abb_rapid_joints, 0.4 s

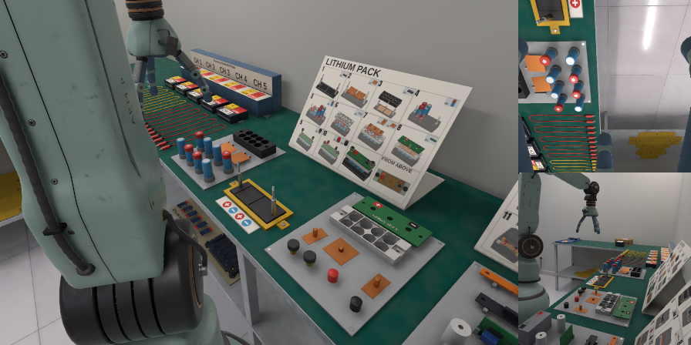R joints -3 -10 106 0 74 -87, 345 15 281, 0 0 -100, 0 100 0, 142, tips 0 -82 147, 71 41 147, -71 41 147. Torso joints 178. Base. Camera -252 -119 490, 82 -6 -57, -11 -99 -5
MoveAbsJ [-2.7,-10.3,105.8,-0.4,73.6,-87.2], vmax, fine, tool0;
g_MoveTo 142.1;
Set_thumb [0.0,-81.8,146.7];
Set_index [70.7,40.7,146.7];
Set_middle [-70.7,40.7,146.7];
Set_torso [178.5];
Set_base [0.0,0.0,0.0];

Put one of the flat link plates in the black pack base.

MoveAbsJ [-2.8,-10.2,105.7,-0.5,73.7,-87.1], vmax, fine, tool0;
Set_base [6.7,47.0,-11.0];
